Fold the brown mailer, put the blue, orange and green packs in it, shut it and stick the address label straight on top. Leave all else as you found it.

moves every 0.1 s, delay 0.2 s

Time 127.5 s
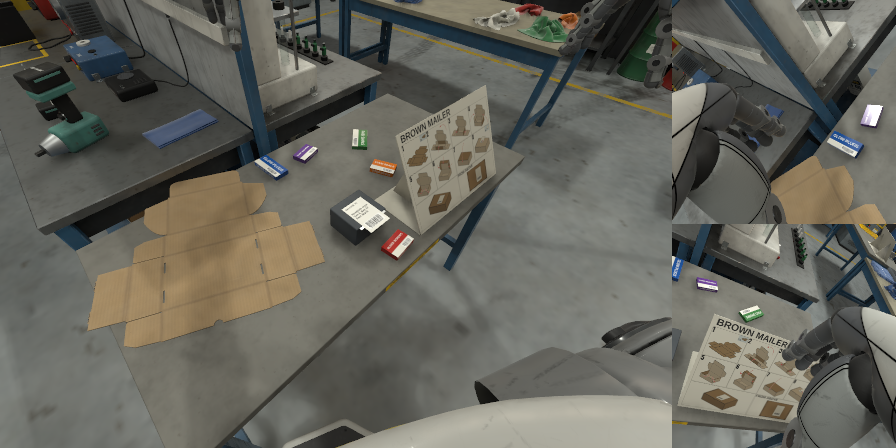C550 R601546354500600500471500596104t509490633i525612635m507613635r489613631e648553276 L470541382500600500528500404104t509510633i525388635m506387635r489387631e411502300 E484550

hold
hold
hold
hold
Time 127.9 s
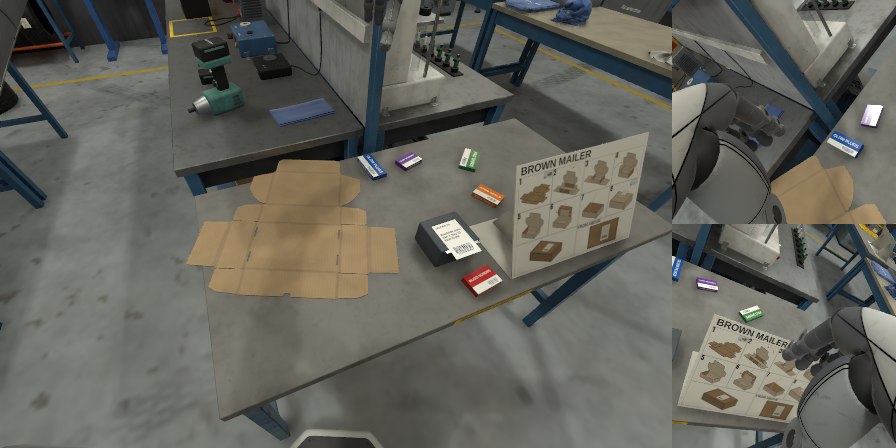C550 R636546315500600500504500600104t509490633i525612635m507613635r489613631e655553226 L520542383500600500496500400104t509510633i525388635m506387635r489387631e438502325 E503549

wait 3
Ri498500500m499491500r500498500
Ri496500500m498468493r499474500
Ri493500500m499443471r499442481
Ri493500499m501448453r500436454
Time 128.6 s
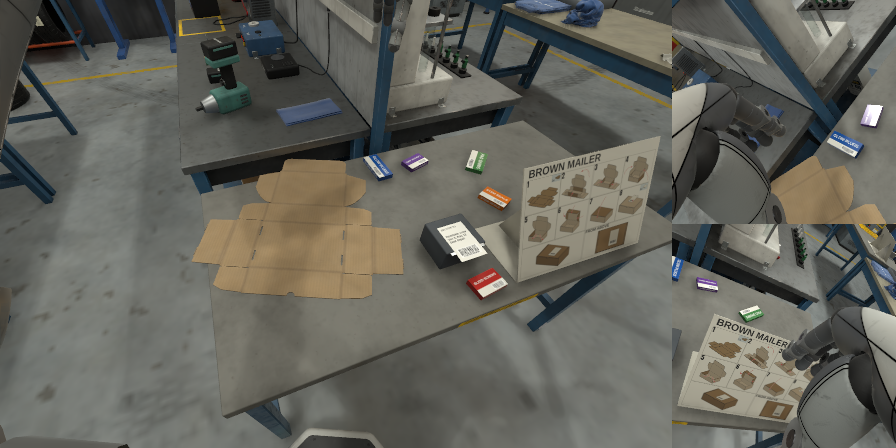C550 R637546313500600500505500600104t509490633i525612635m506611635r489613631e655553224 L522542383500600500495500400104t509510633i525388635m506387635r489387631e439502326 E503549

Rm502468454r501459445
Rr502485462
Rr501498485
Rm500499497r501500493
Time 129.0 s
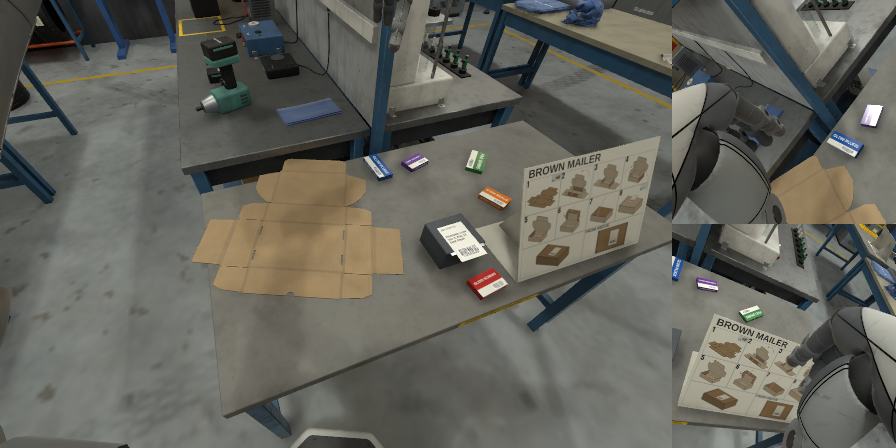C550 R637546313500600500505500600073t509490633i517609635m506550591r488545590e655553224 L522542383500600500495500400104t509510633i525388635m506387635r489387631e439502326 E503549

hold
Rm500500499 L500500498499500499500
L504503496498500496500
L508508493495500493500e501507504
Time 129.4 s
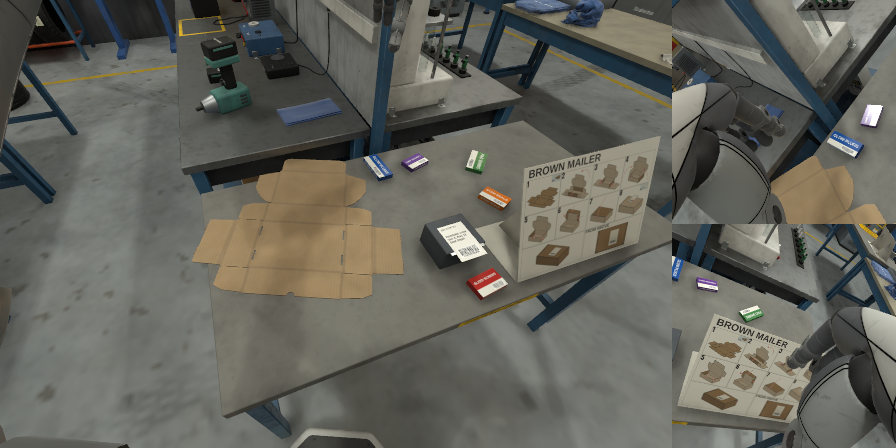C550 R637546313500600500505500600071t509490633i516608636m506547581r489543572e655553224 L522542383500600500495500400104t509510633i525388635m506387635r489387631e439502326 E503549

L513512489492501490500e500510505
L518514485488500486500e499514507
L523515482485499482500e498518508
L527513479482498478500e497521509
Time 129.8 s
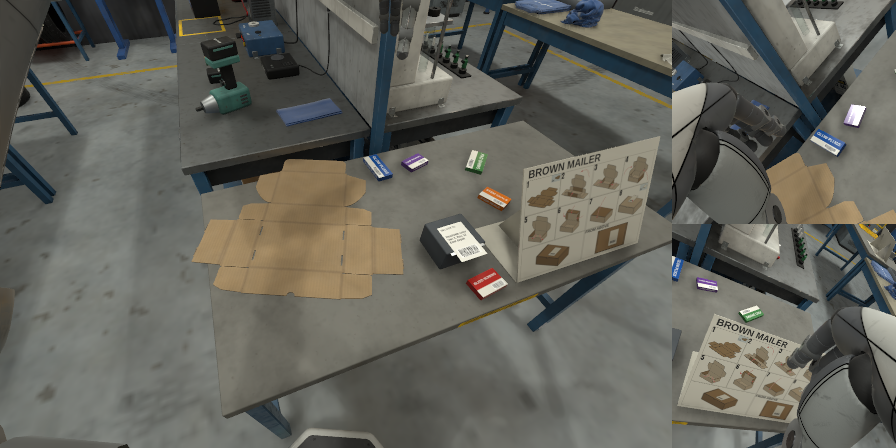C550 R637546313500600500505500600071t509490633i516608636m506547581r490544572e655553225 L526545380508599493494494400104t509510633i525388635m506387635r489387631e439504327 E503549

L530512476479497475500e495525510
L532506475475495472500e494529511
L532500476471492469500e492532511
L530492480466488467500e492536511
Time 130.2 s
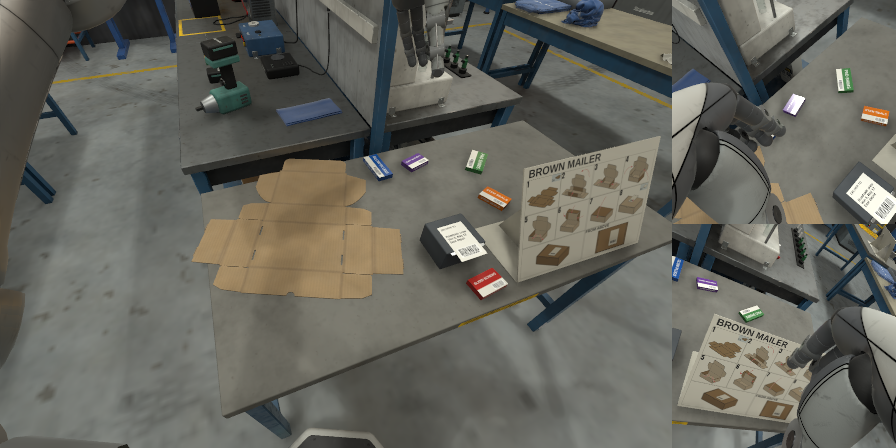C550 R637546313500600500505500600071t509490633i516608636m506547581r490544572e655553224 L541550370540586468491469405104t509510633i525388635m506387635r489387631e436514331 E503549

L527484488462485466500e491539510
L522478498457482465500e489542509
L514475511453479464500e490545509
L504475527449476465500e489549507
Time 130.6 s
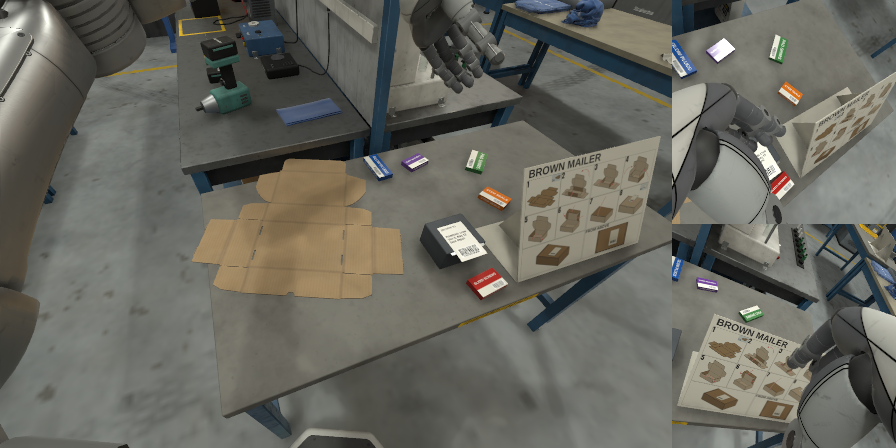C550 R637546313500600500505500600071t509490633i516608636m506547581r490544572e655553224 L553546363573546449485438423104t509510633i525388635m506387635r489387631e433524334 E503549

L493480545445474466500e487549504
L482491561440472468500e488551503
L470509574436470470500e487552499
L459531582433469471500e486554496
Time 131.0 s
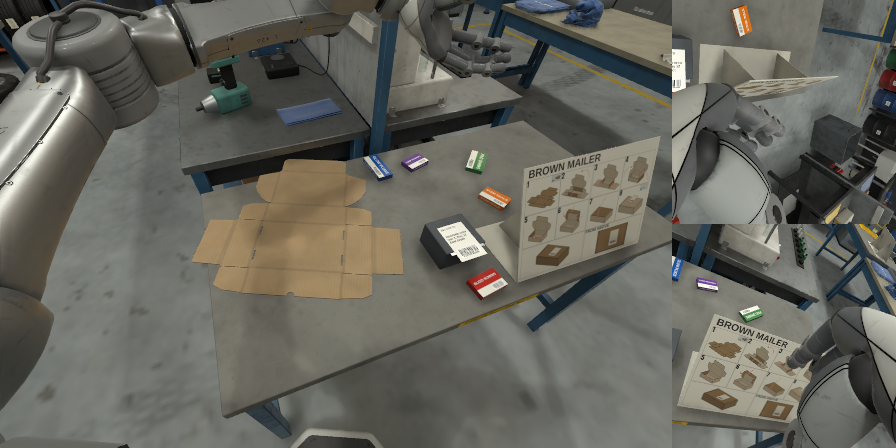C550 R637546313500600500505500600071t509490633i516608636m506547581r490544572e655553224 L558533374592474471465411470104t509510633i525388635m506387635r489387631e428541336 E503549

L449557584431468473500e486555493
L442584578429468476500e487555491
L439609564427469478500e487553488
L439630544426470480500
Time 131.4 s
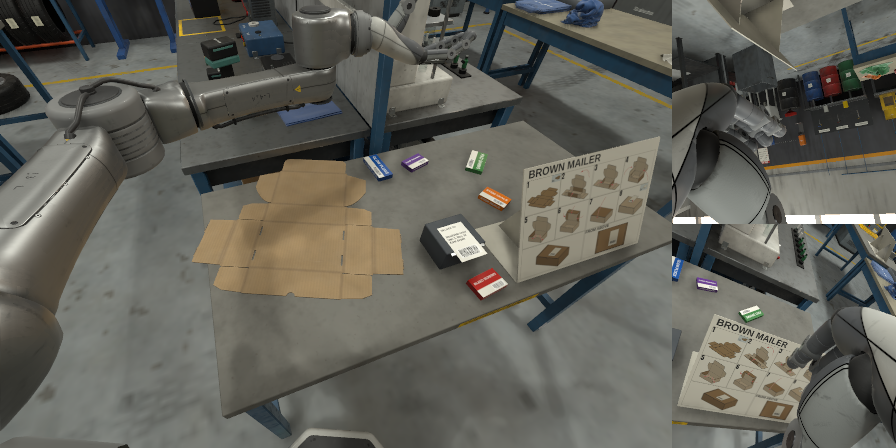C550 R637546313500600500505500600071t509490633i516608636m506547581r490544572e655554224 L542543409570448548432432525104t509510633i525388635m506387635r489387631e422561335 E503549

L441643520426470482500
L438641503430469487500e490545482
L431616501441468495500e493531486
L426582503454473505500e498515493
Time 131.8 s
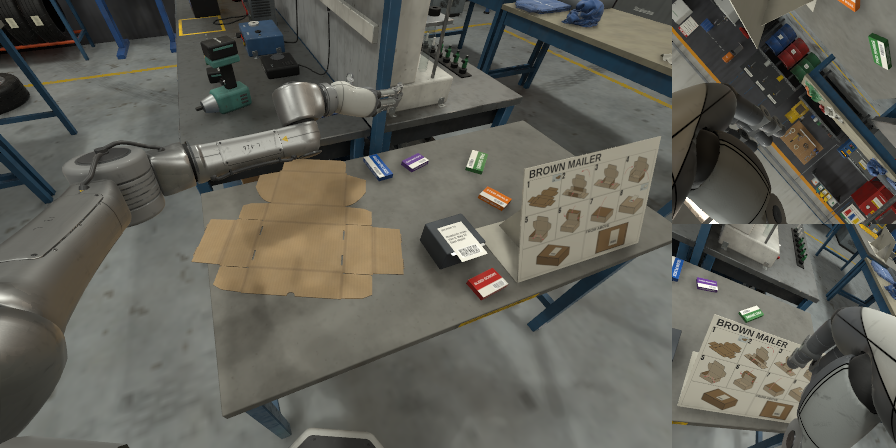C550 R637546313500600500505500600071t509490633i516608636m506547581r490544572e655553224 L517595431531513594406491532104t509510633i525388635m506387635r489387631e416580329 E503549

L426556502462478510500e501505498
L435545489464484509500e502502500
L446538476465489506500e501501500
L456530467466494504500e503501500
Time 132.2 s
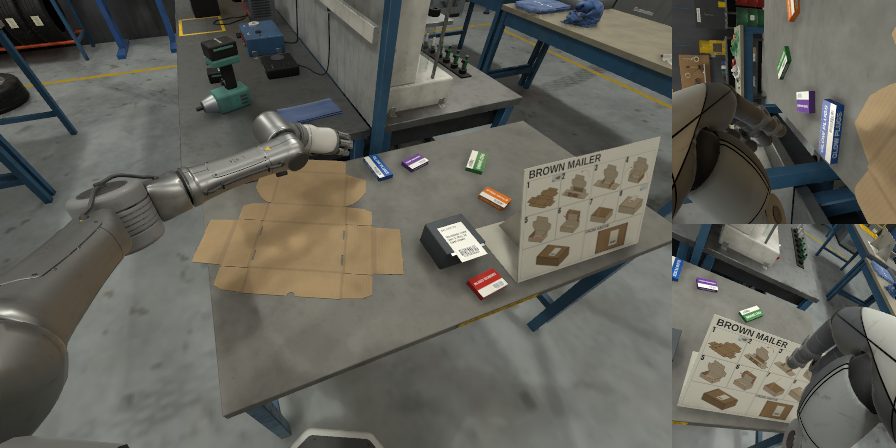C550 R637546313500600500505500600071t509490633i516608636m506547581r490544572e655554224 L487636431497572569400501495104t509510633i525388635m506387635r489387631e414590325 E503549

L465523462467498501500e504500501
L473516460469500499500e505501501
L480509461473502497500e505501501
L485504462476504495500e505501502
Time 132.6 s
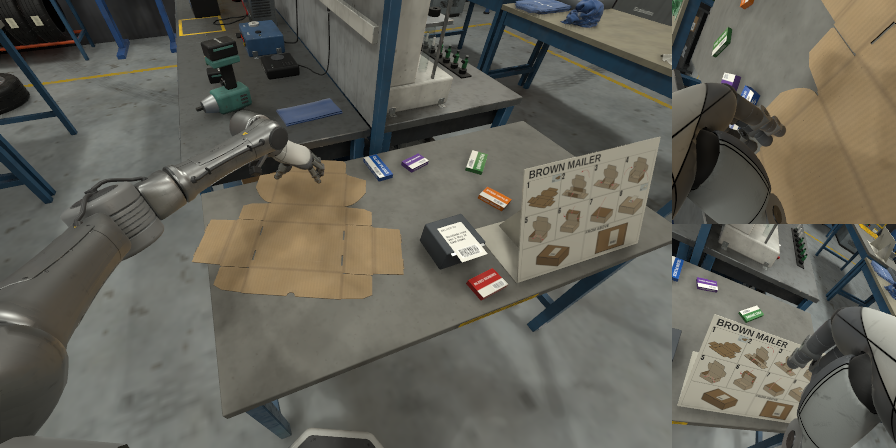C550 R637546313500600500505500600071t509490633i516608636m506547581r490544572e655554224 L468651418488595529401491487104t509510633i525388635m506387635r489387631e412591324 E503549

L489500465479505494500e505499502
L491498470482505494500e505499502
L493495476485505495500e507497503
L494495481489504496500e506499503
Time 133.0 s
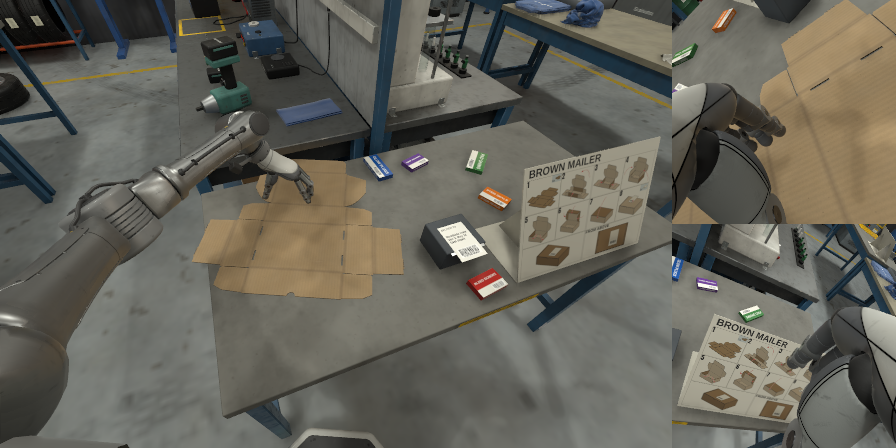C550 R637546313500600500505500600071t509490633i516608636m506547581r490544572e655554224 L462654402495600497400495495104t509510633i525388635m506387635r489387631e412592323 E503549

L496496485492503496500
L497497490495502497500
hold
hold
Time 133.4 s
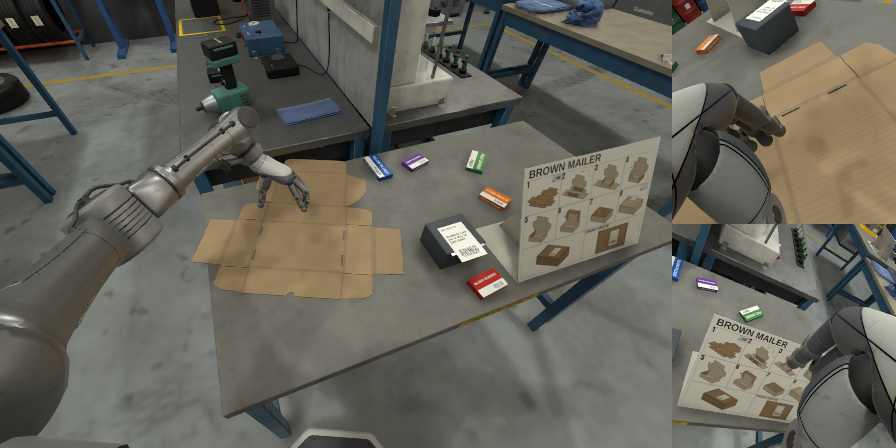C550 R637546313500600500505500600071t509490633i516608636m506547581r490544572e655554224 L460652393501598482400501501104t509510633i525388635m506387635r489387631e411592323 E503549

hold
hold
hold
L498499498
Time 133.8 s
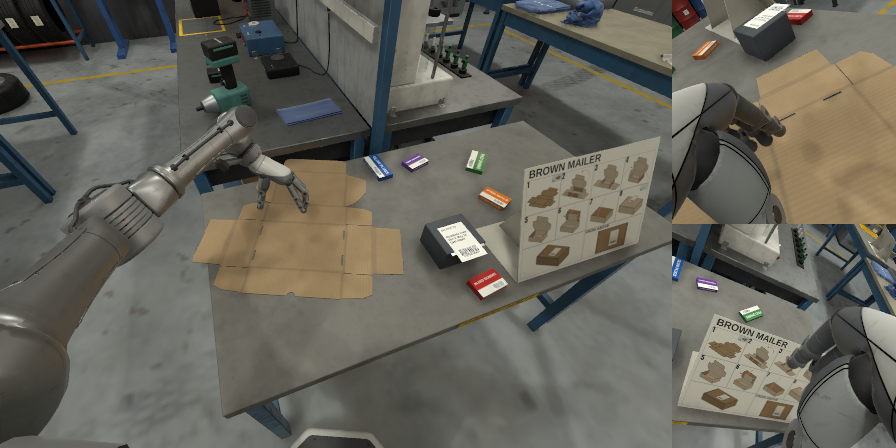C550 R637546313500600500505500600071t509490633i516608636m506547581r490544572e655554224 L460652392502598479400502502104t509510633i525388635m506387635r489387631e412592323 E503549

L498498497
hold
hold
hold
hold
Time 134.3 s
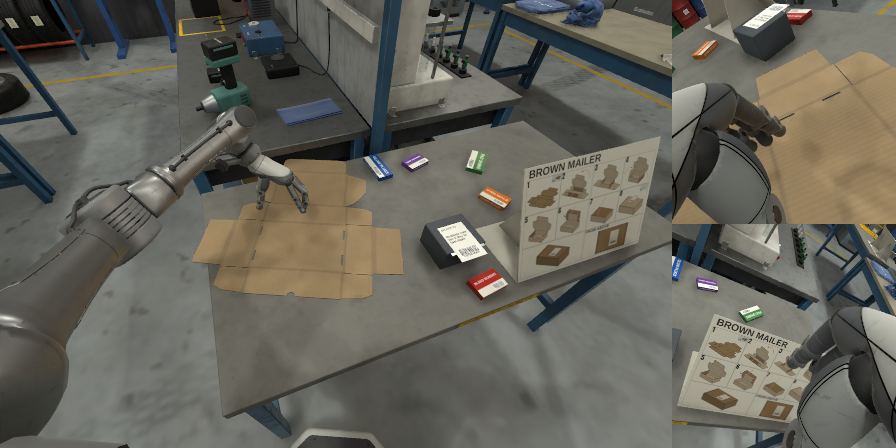C550 R637546313500600500505500600071t509490633i516608636m506547581r490544572e655554224 L460652392502598479400502502104t509510633i525388635m506387635r489387631e411592323 E503549

R500501500500500501500
R501507502500501502500e501507502
R503514505501502504500e500516506
R504521509501502505500e500525508
R504528514501502507500e499531512
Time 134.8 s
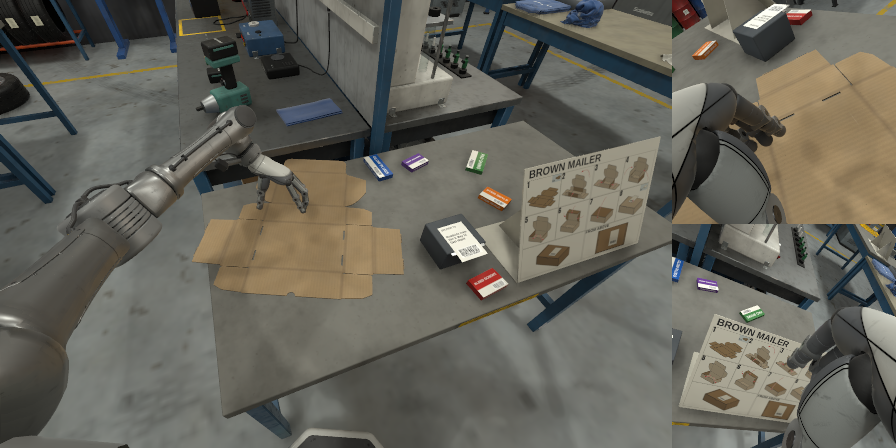C550 R638548314498600500506501600071t509490633i516608636m506547581r490544572e655554225 L460651392502598479400502502104t509510633i525388635m506387635r489387631e411592323 E503549

R500535520500501509500e497538519
R494542527500500510500e494543525
R485547534500499511500e490547532
R473551542500497511500e485552541
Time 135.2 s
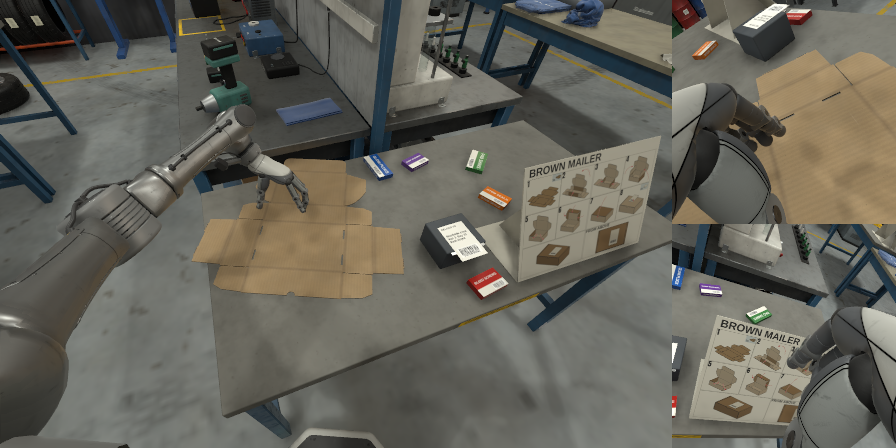C550 R638563323485599500507501600071t509490633i516608636m506547581r490544572e654572232 L460652392502598480400502502104t509510633i525388635m506387635r489387631e411592323 E503549

R458552550500495511500e479552550
R440550557500492510500e472550559
R421547561500490509500e464547566
R404542561500489507500e456541570
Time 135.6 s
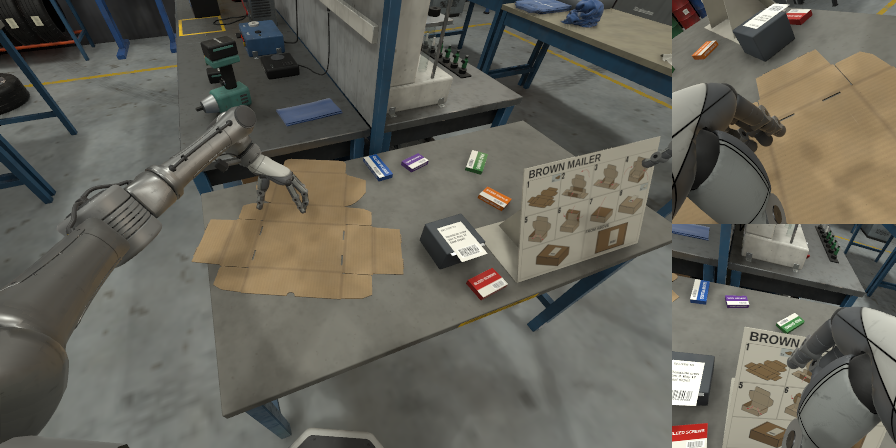C550 R625582339471596497502503600071t509490633i516608636m506547581r490544572e649587245 L460652392501598479400502502104t509510633i525388635m506387635r489387631e411592323 E503549

R391538556500488504500e450534569
R384535547500489502500e446528563
R380536536500491500500e444524556
R379536524501493499500e444520547
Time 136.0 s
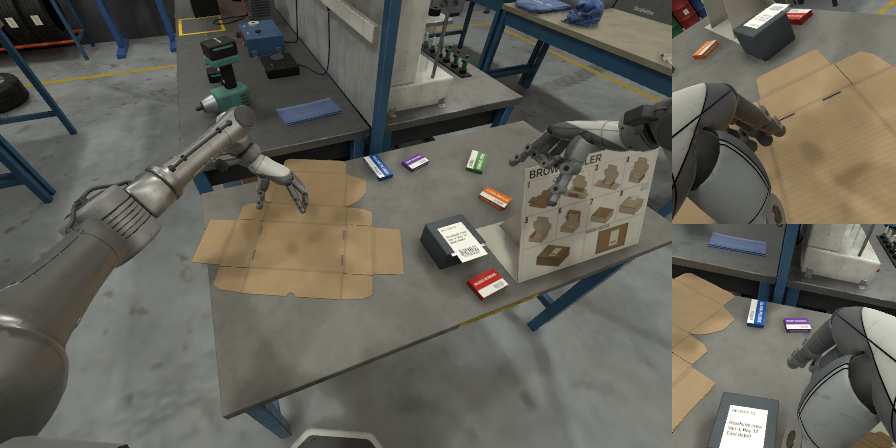C550 R586599362464593489485505599071t509490633i516608636m506547581r490544572e632603272 L460652391502598479400502502104t509510633i525388635m506387635r489387631e411592322 E503549

R379534512503494498500e445517539
R381530501504494498500e445514534
R384526490506492498500e446511529
R389521481507491498500e448508525
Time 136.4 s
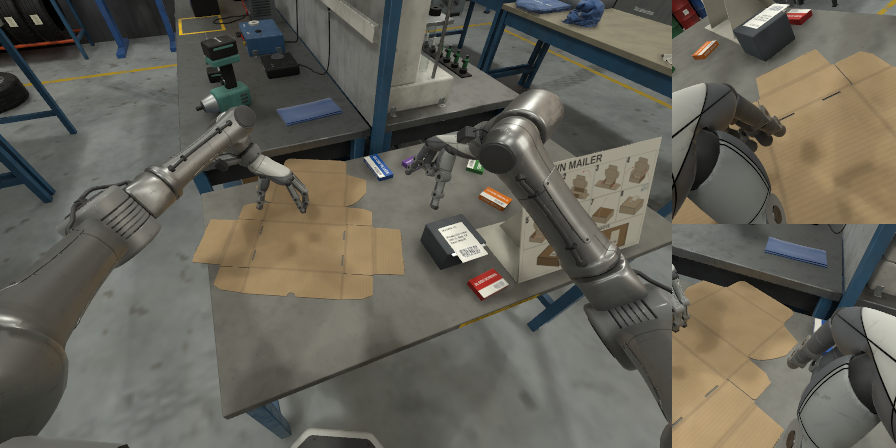C550 R538613371468594486475506597071t509490633i516608636m506547581r490544572e611610292 L460652391502598479400502502104t509510633i525388635m506387635r489387631e411592322 E503549

R396516473508490499500e450505521
R405513467508490500500e454503518
R415510463508490500500e458502514
R427508461508490500500e463500511
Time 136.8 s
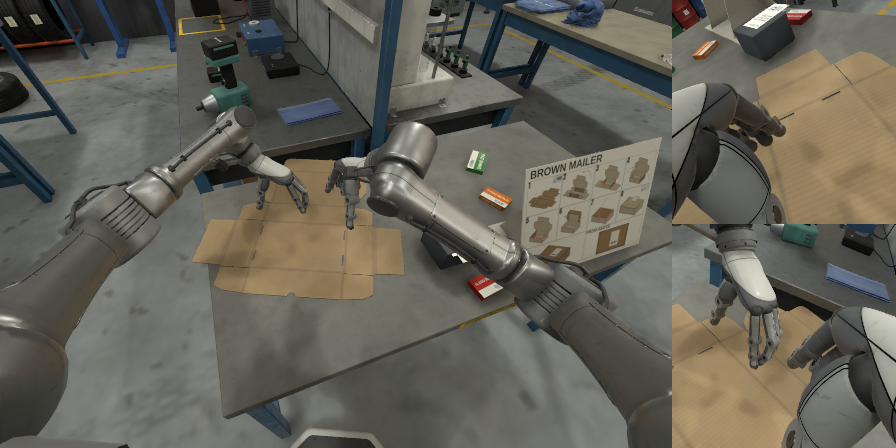C550 R494622363472596490462499593071t509490633i516608636m506547581r490544572e590613303 L460652391502598479400502502104t509510633i525388635m506387635r489387631e411592322 E503549

R439506462508491501500e468499508
R451505466507492501500e474499506
R463503471505493501500e480499504
R474502478503495501500e486499503
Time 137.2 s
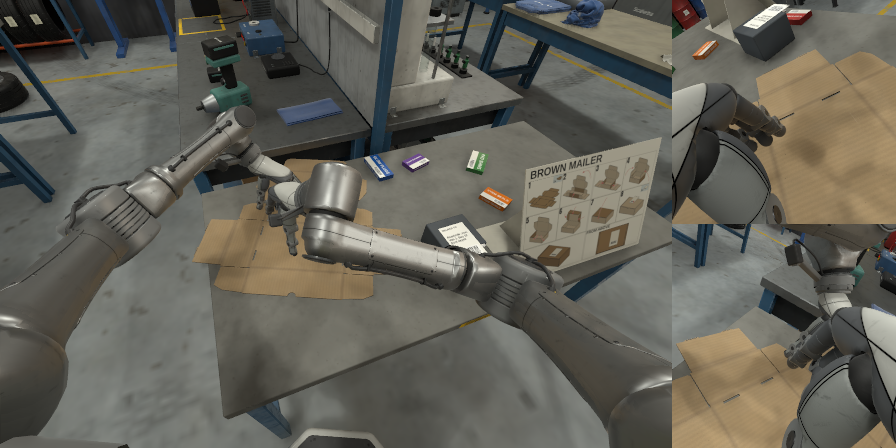C550 R466625348474597498451489586071t509490633i516608636m506547581r490544572e574613308 L460652391502598479400502502104t509510633i525388635m506387635r489387631e412592322 E503549

R485501485502497501500e492499502
R494500493
R499499497500499501500
hold
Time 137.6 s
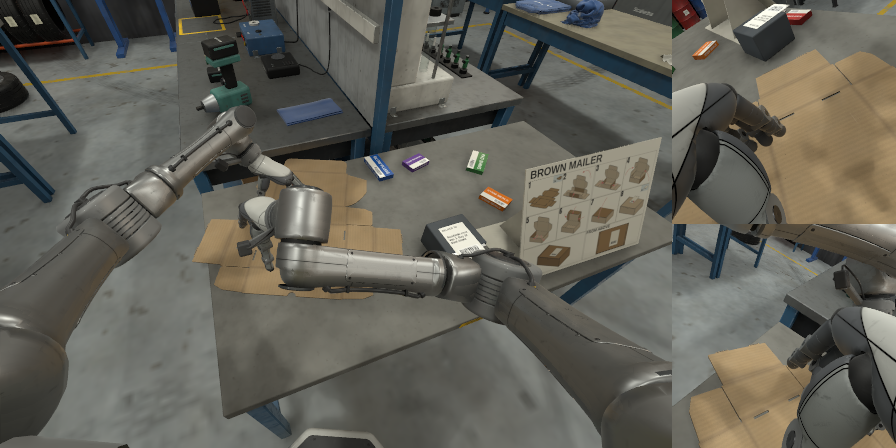C550 R456626341474596500445485582071t509490633i516608636m506547581r490544572e567612309 L461652391502598479400502502104t509510633i525388635m506387635r489387631e412592322 E503549

hold
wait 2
R501499498
R502498498
hold
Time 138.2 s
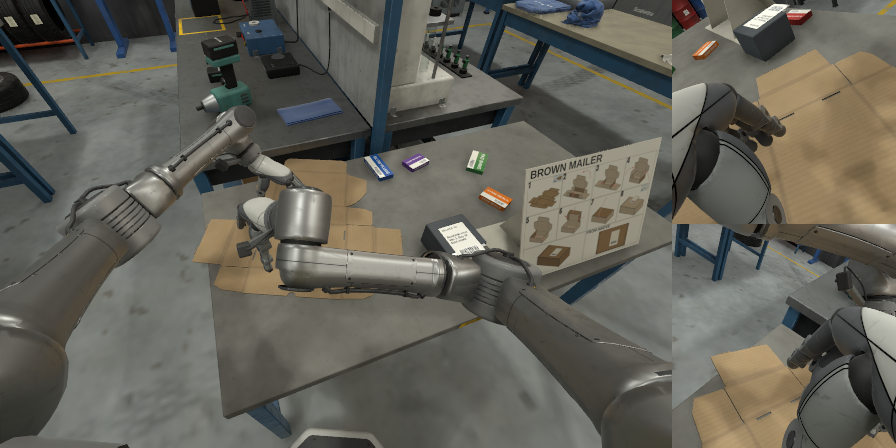C550 R456626340473596500445485582071t509490633i516608636m506547581r490544572e566613309 L460652391502598479400502502104t509510633i525388635m506387635r489387631e412592322 E503549

hold
hold
R501510498t501504501i500501500 L501517499
R501521498t501508501i500497500 L501536499
